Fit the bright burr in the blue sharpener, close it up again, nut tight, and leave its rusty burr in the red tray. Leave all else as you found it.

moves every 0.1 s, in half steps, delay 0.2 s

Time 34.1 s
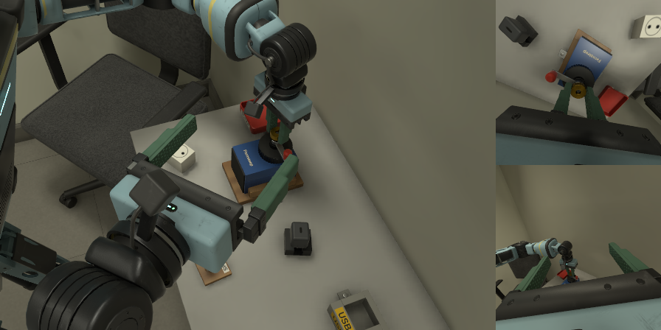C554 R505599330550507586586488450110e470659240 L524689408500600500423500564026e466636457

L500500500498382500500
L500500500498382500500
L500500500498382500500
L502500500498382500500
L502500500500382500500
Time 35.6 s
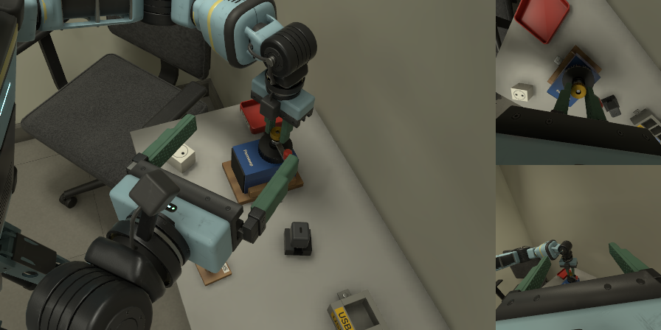C554 R505599330550507586586488450110e470659240 L524689408500600500588500453026e466645454

L500500502500384500500
L500498500500400500500
L500494500500424500500
L500494500500456500500
L500496500500482500500
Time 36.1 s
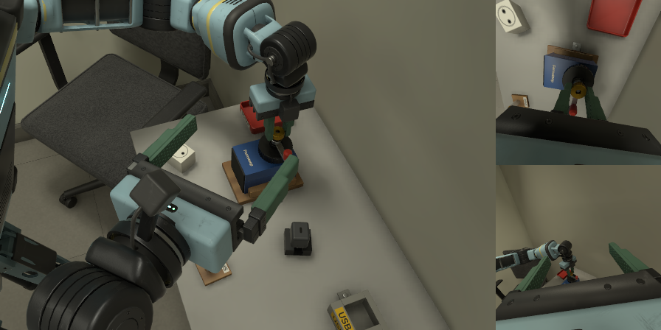C554 R505599330550507586586488450110e470659240 L524689408500600500589500546026e465649453

L500500500
hold
hold
L500486500
L500470500
L498456496500502500500
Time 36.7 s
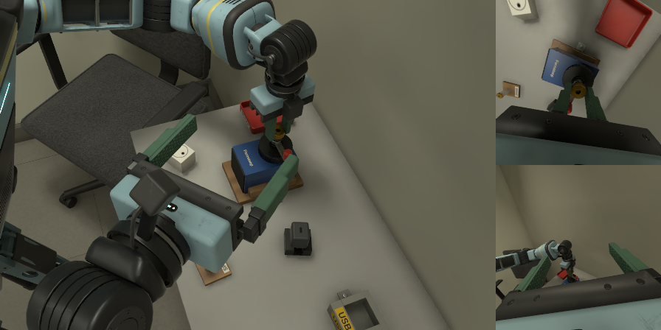C554 R505599330550507586586488450110e470659240 L524688408500600500585500553026e465648453

L497454486500504500500
L494470464500510500500
L491494441500520502500
L490520423502534500500
L488536413500548500500
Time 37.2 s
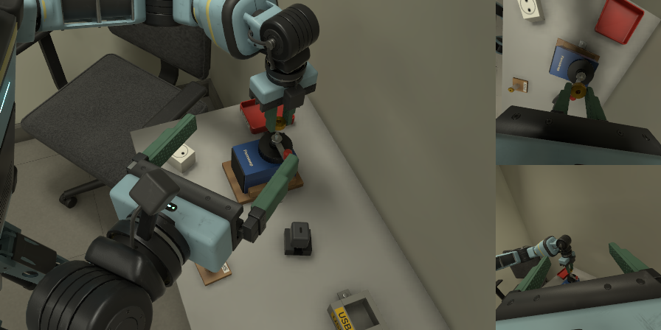C554 R505599330551507586586488450110e470659240 L524679402500600500588500548026e469645449

L486546411500554500500
L486550413500556500500
L486552415500558498500
L486552415500558498500
L488552415500556500500
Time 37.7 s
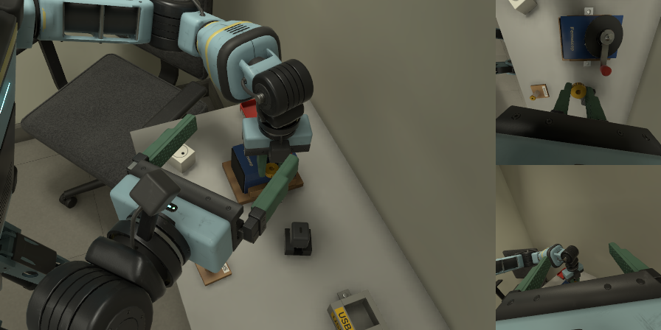C554 R505599330551507586586488450110e470659240 L520690379500600500600500502026e474650435

L488554415500556500500
L488560419498556500500
L490564427498552500500
L491564441500538498500
L494562458500524498500
